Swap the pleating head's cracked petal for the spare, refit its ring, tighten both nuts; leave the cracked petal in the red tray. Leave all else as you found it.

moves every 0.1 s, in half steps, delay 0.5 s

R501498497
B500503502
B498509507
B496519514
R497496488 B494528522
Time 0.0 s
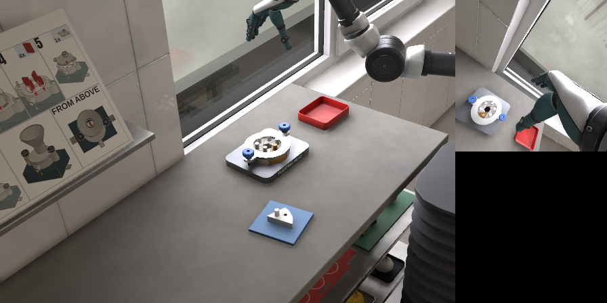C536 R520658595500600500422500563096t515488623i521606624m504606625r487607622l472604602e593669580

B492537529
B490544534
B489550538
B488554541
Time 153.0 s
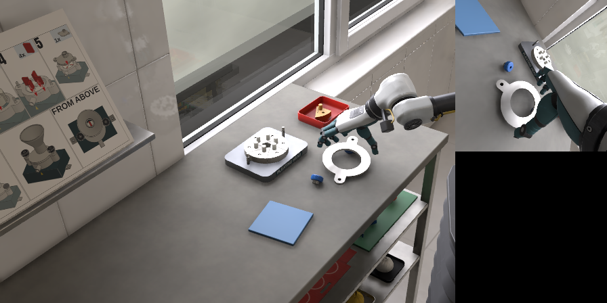C536 R569726564501599515403497526096t516473614i520626609m504613615r486597616l473579606e672675547

R501538505502500504500t500501500i500500501m500499500
R501540505502500504500t500502501i500498502m500499500
R500532504502500504500t500499500i501500500
R499528502t500503503i500498501m500498502
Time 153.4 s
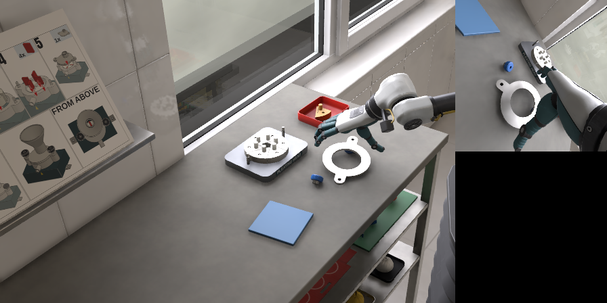C536 R569726564501599515403497525096t515464607i521629607m504630609r488629606l469624585e672675547

R497522501t500505504i500497502m500498502
R497520501t500499499i500499501m500500501
R497514501m500501499
Rm500501499
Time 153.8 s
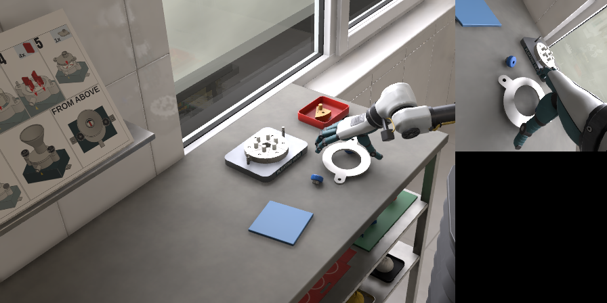C536 R569734566499599516403494525096t515467609i521628609m504628610r488628607l470623586e673681541

R498500499
hold
Rt500504504i500495504m500496504r500495504l501495505
hold
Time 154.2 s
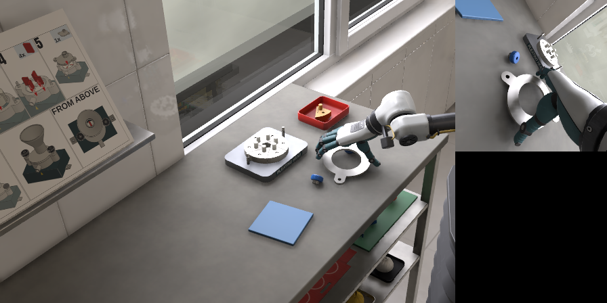C536 R569739566498599517404494525096t515469611i521626610m504627612r488628607l470623586e672686537

Rt500504503i500495504m500495504r500495504l501496504
Ri500496503m500494504r500496504l501498502
Rt500502501i500501500m500495504r500496503l501498502
Rt500501501i500501500m500498502r500495504l501498503
Rt500499499i500498501m500500499r500496503l500496504
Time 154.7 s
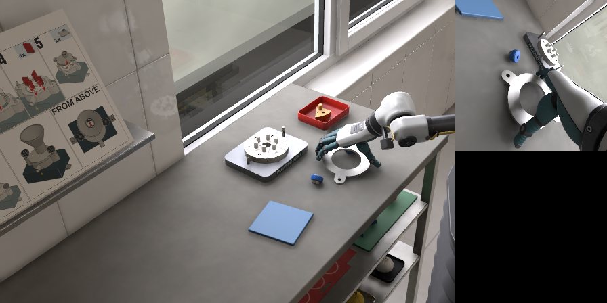C536 R569739566498599517404493525096t515469611i521624612m504625613r488625609l471620589e672686536

Rt500502501i500495502m500499499
Rt500504502i500495502m500498500
Rt500505503i500495502m500498501r500498501l500499501
Rm500497501
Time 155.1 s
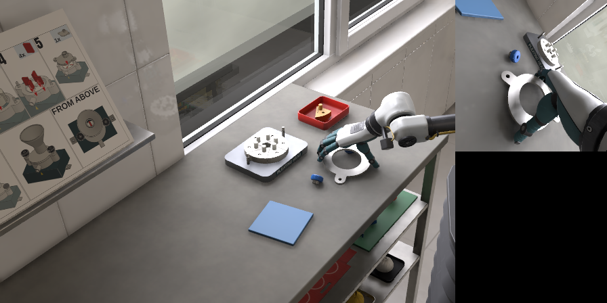C536 R569739566498599517403493525096t515472614i521622614m504620617r488620614l472617592e672686536

Rt500503502i499495503m500496502r500497501l500498501
Rt500504502i499494504m500495503r500496502l500498502
Ri500494504r500497501l500498502
Rt500505502i500493504m500495502r500499500l500497502
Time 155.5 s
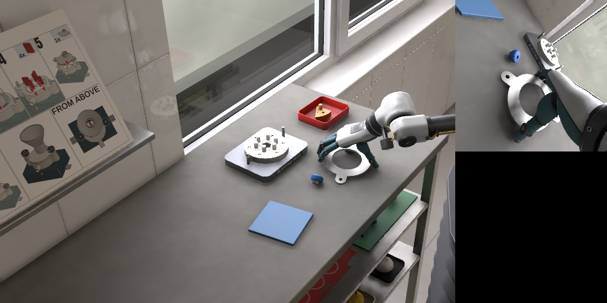C536 R569739566498599517403493525096t515474615i521619615m504620616r488617616l472613596e672686536

Rt500505502m500495502r500498501
Ri500492503r500499501
Rt500506502i499490504m500494502r501498501
R498500499500500500500t500517505i499485505m500491502r501495502
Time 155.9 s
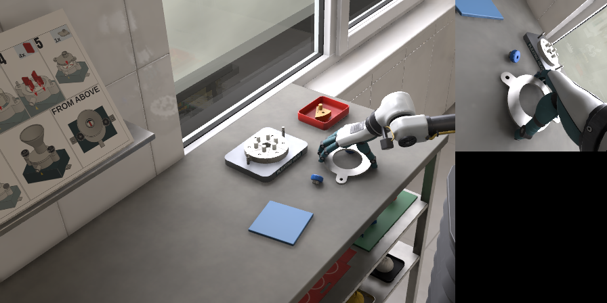C536 R569739566498599517403493525096t515476616i521617617m504618618r488614617l472611598e672686536

Rt501528507i499479507m500487503r501493502
Rt501529507i499478507
Rt500531507i499477508m500486504r501493502l499501499
Rr501494502
Ri499477507
